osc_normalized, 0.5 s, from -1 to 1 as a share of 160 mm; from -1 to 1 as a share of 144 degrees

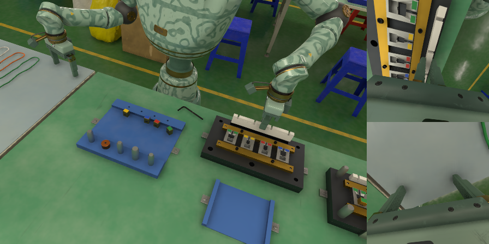R 359 -310 14, 0 0 -100, 0 -100 0, 110. L 158 458 77, -1 0 -100, -96 -28 0, 12. Base. Camera 794 529 644, -59 -35 -73, -60 80 11

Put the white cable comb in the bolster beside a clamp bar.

[0.000, 0.000, 0.000, 0.000, 0.000, 0.000, -1.00, -0.005, -0.002, -0.055, 0.000, -0.003, 0.000, 1.00, 0.000, 0.000, 0.000]
